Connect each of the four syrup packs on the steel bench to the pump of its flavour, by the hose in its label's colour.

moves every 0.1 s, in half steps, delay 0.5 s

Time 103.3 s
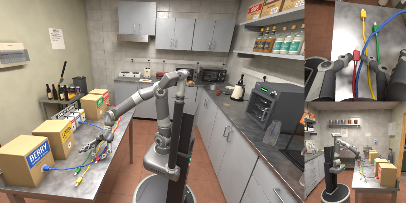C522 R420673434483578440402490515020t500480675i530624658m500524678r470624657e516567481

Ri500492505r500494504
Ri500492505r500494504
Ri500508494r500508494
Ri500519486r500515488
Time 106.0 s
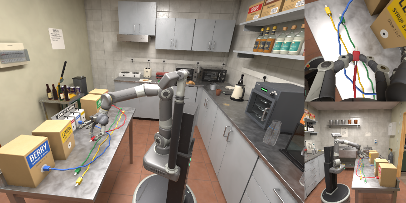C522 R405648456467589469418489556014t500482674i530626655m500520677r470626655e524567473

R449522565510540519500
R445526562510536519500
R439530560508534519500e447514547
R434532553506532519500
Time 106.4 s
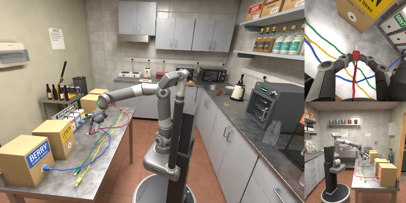C522 R391650477455589497449477583014t500482674i530626655m500520677r470626655e518567480

R427528542504526519500
R423522528504520517500
R432516517503514510500
R445512506501508506500
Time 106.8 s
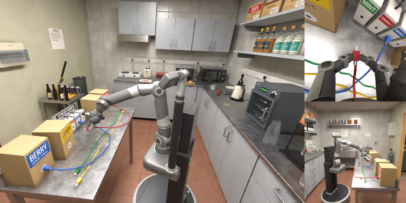C522 R381654491447583515476468591014t500482674i530626655m500520677r470626655e513568485

R466506502
R480502500
R492502499
hold
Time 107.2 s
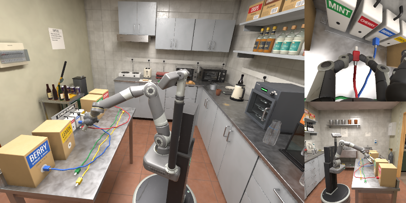C522 R363659501441575530501463593014t500482674i530626655m500520677r470626655e494574495

hold
hold
hold
R496498502502502500500
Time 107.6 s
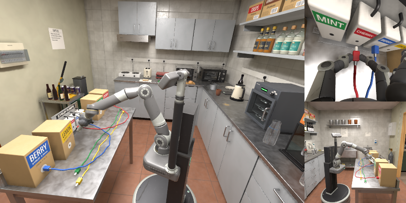C522 R356661502441574532504463593014t500482674i530626655m500520677r470626655e489577496

R490496501502504500500
R486498500
R484500500
R484500502
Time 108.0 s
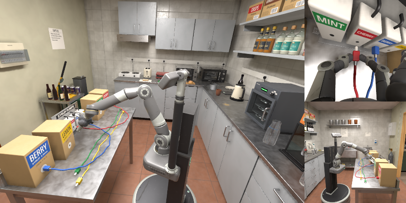C522 R356661502440574532503463593014t500482674i530626655m500520677r470626655e489577496

R484500502
R486498500
R488500501
R492498501
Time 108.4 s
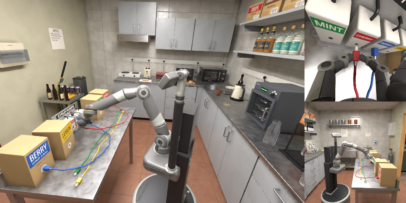C522 R354660502441573533505462592014t500482674i530626655m500520677r470626655e487578495

hold
hold
R488500501
R484500502
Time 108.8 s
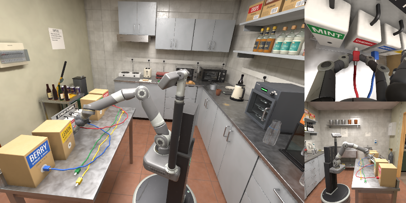C522 R350660503441574533505462593014t500482674i530626655m500520677r470626655e484579496

R482502502
R479502504
R475504503
R475504503
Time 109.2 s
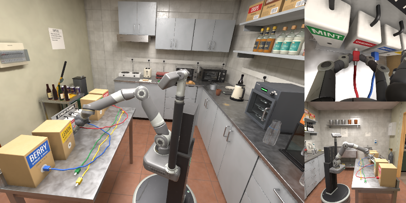C522 R349660503441574533505462592014t500482674i530626655m500520677r470626655e483580496

R477502504
R477502504500498502500
hold
hold
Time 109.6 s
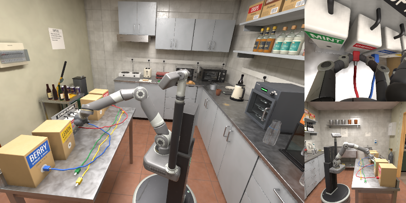C522 R347661503441574533505462593014t500483674i530626655m500520677r470626655e481581497

R484502502
R490500501
R498498502
R504498500
R504498500
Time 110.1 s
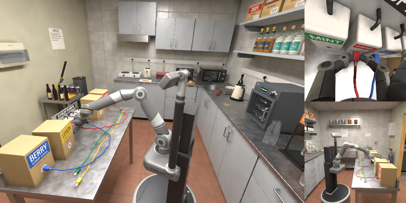C522 R347661503442574533506463593014t500483673i530626655m500520677r470626655e480582497

hold
hold
Rt500517492m500469486
R502498500t500500499m500499500
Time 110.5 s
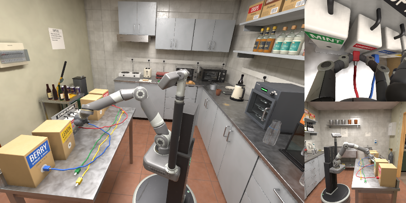C522 R348661503441574533505462593014t500483674i530626655m500520677r470626655e481581497

Rt500499500m500501500
Rt500498500m500502500
R500500500t500497500m500503500
Rt500491501m500507500
Rt500489501i500499501m500507500r500499501
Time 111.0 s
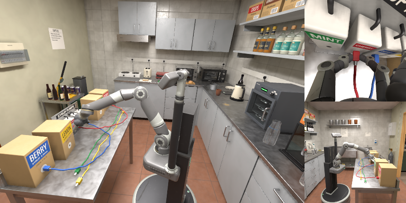C522 R348660503441573533505462593016t500481674i530626655m500521678r470626655e482581496

Rt500492501m500505500
Rt500495501
Ri500499501r500499501
hold
hold
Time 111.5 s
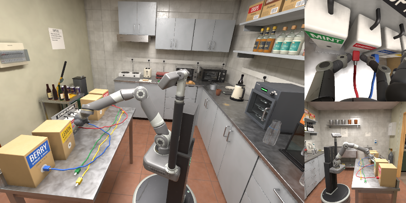C522 R348660503441573533505463593025t500477674i530626655m500525678r470626655e482581496

hold
Rt500499500
R512496497
R531488495
R553478492
R576470490e572464484
R592464484498496496500
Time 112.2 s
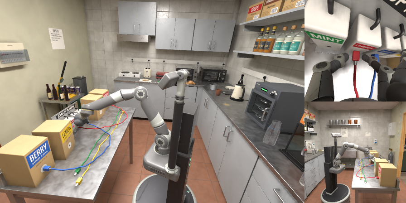C522 R348660503441573533505463593038t500469676i530625656m500530678r470625657e482581496

R603462475497490492500
R601468455498482486500
R592478434496474477500
R578488416493468473500
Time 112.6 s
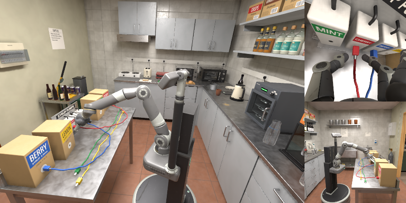C522 R354658502440573533505463593039t500468676i530625657m500530678r470625657e488577495

R563494402491462471500
R552494395489456471500
R544496390489452471500
R538496387488448477500
